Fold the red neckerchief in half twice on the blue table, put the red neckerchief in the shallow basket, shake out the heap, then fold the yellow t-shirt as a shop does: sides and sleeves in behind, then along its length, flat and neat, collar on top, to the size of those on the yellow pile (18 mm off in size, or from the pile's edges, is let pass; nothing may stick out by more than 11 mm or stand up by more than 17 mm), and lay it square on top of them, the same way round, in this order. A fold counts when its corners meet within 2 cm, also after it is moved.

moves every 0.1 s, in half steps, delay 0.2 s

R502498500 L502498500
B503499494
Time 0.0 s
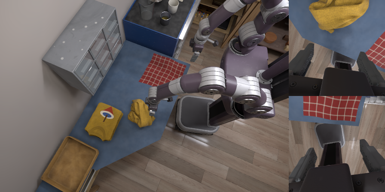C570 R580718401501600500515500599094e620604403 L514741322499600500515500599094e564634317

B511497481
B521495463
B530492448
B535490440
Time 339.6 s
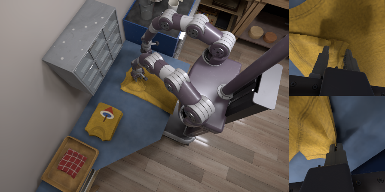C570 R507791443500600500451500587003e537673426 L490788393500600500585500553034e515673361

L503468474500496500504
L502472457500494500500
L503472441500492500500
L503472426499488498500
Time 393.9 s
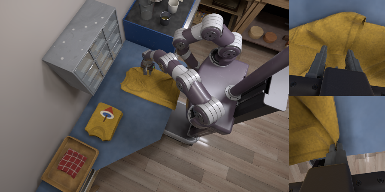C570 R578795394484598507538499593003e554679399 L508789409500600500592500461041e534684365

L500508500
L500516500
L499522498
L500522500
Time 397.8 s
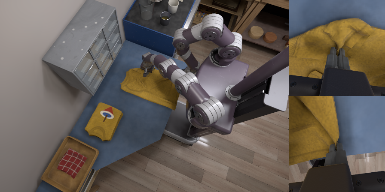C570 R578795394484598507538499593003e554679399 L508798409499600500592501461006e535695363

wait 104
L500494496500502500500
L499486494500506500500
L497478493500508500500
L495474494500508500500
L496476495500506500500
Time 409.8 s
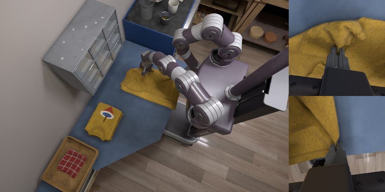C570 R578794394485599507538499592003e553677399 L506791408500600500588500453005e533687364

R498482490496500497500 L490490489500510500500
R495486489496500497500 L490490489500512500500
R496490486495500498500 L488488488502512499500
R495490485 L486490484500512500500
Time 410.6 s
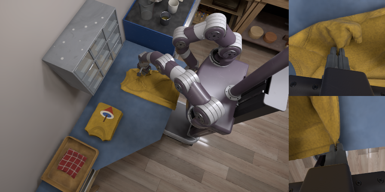C570 R575789390487599501539504592003e551671394 L501788403500600500579500439005e529681362

R490496474494500501500 L483490482500518500500
R490496474493498499500 L482492480500518500500
R488496475 L482494480500516500500
R489496476494500501500 L482494480500516500500
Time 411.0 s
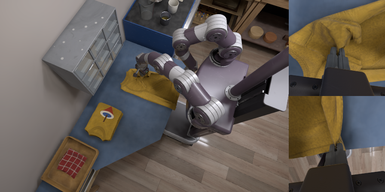C570 R573788384488599496538508592003e550669389 L497786399500600500569500427005e526679360

R491498476494500501500 L482498480500518500500
R491500476494500501500 L483498482500518500500
R490500474494498501500 L484500479500516500500
R490500474494498501500 L483500477500516500500
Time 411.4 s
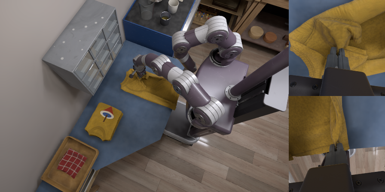C570 R571788379488599492538512592003e549668383 L492786395501600500558500419005e523678358

R490502474494500501500 L484502479500518500500
R493502475494500501500 L482502480501518502500
R493502475496500500500 L482502480501516502500
R492502477496500500500 L483502482500516500500
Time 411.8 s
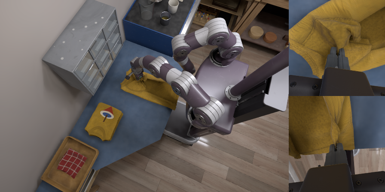C570 R568789373488599488538516591003e549668379 L488786391500600500547500412005e521679355

R491504480496500500500 L485502483500516500500
R491504480496500500500 L486502484498514501500
R493506481496498500500 L486504484498514501500
R496508482 L488508484501514502500
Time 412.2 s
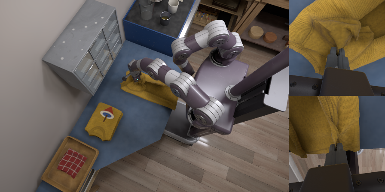C570 R566790369488598485538518591003e549668374 L485787387501600500538500407005e518680353

R495510485497498499500 L488512484501512502500
R493512485 L489512485500510500500
R495510489497498499500 L490510489500510500500
R498508492 L494508492500508500500
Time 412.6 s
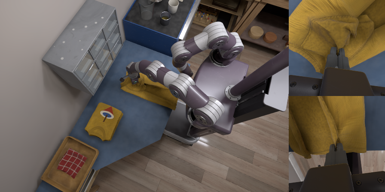C570 R565792366489598483537520591003e549670371 L482789384500600500529500404005e517682351

R500504496 L498504496
hold
hold
hold
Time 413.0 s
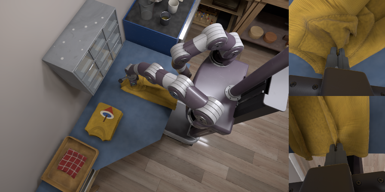C570 R564794364489598482536520591003e548671371 L480791383500600500524500403005e516684350

L502498499
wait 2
R502504495498500501500 L500504496
R501508488 L500510491
R500510485497500499500 L499512489
R497510484 L499512489
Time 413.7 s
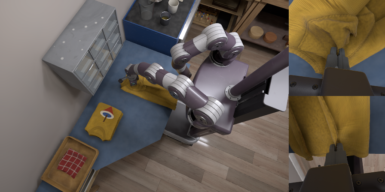C570 R564794364489598481536521591003e549673370 L480792382500600500524500403005e516685350

R499508487497500499500 L498508492
R500506491 L499504494
L500502496
L503500496500500500504
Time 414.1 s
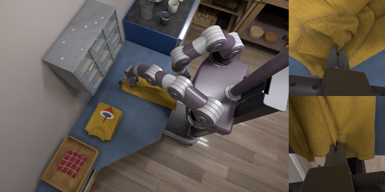C570 R563796361490597480536522590003e549675368 L480795380500600500524500403005e515687349

L503500496
L504500494500500500517
L506500489
L506498484501500502509
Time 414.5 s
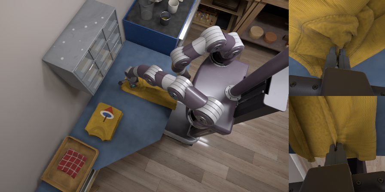C570 R564797361490597480536523590003e549675368 L480795380500600500524500403021e515687349

L506500484
R501500497500500500506 L503498488500500500500
L505490491499498498500
R498498496500500500514 L502478495500494500503
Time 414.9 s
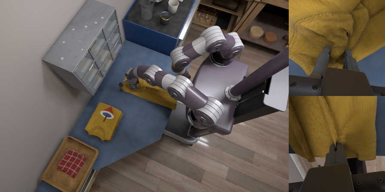C570 R563797361490597480536523590009e549675368 L481795376500600500524500403032e515684348

R497498493501500497500 L500464496500490500500
R497500488501500497510 L502456495500486500500
R496500486501500497500 L502456495500482500500
R496500486 L502460495500480500500
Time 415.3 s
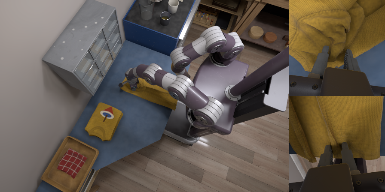C570 R563797359491598480536522591033e549674366 L481789375500600500531500405035e514677347

R496500486502500499500 L501466493499480498500
R496500486504500498504 L499472489499478498503
R494498487504500498500 L497474484500474500500
R496496491504500498500 L499474478498472501500
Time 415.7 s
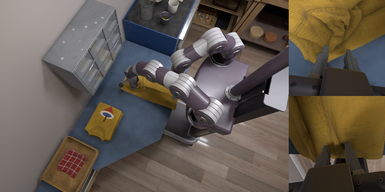C570 R562797357493598482537520591037e549673361 L480782374500600501544500410035e514669346

R496490497504500498500 L498476477498468501500
R495482504 L497476475500466500503
R493474510503500501500 L495476471500466500500
R491468513504500500500 L495478469500464500500
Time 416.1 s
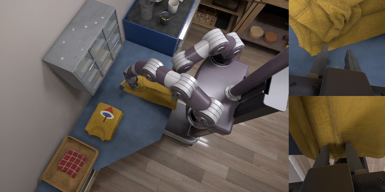C570 R561795355494599485537516591037e549670360 L480777370500600500563500422041e513663344

R490466516 L496480469499464498500
R487468519502500499500 L496482469499464498500
R488472526504500498500 L496484469498466501500
R486474531506500499500 L495484471498468501503
